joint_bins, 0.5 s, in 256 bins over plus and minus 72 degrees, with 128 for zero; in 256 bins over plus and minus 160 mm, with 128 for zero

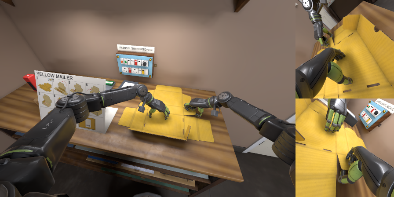R joints 71 29 -89 48 125 -47 -68, 623 -162 9, 5 11 -99, 42 90 12, 25, tips 16 19 106, 16 75 108, 6 44 74, -10 40 66, -21 39 59. L joints 70 25 -86 68 102 -51 -50, 541 41 16, 1 0 -100, -14 99 0, 80, tips 12 0 124, 21 -96 126, 4 -94 124, -12 -97 122, -28 -97 106. Torso joints 454. Base. Head 12 43. Camera 103 15 587, 71 15 -69, 20 -98 0

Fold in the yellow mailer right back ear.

137 126 124 142 118 132 151 65 128 128 128 128 128 128 128 128 128 128 128 128 128 128 128 128 128 128 128 128 128 128 219 128 128 128 128 128 128 128 128 128 128 128 128 128 128 128 128 128 128 128 128 128
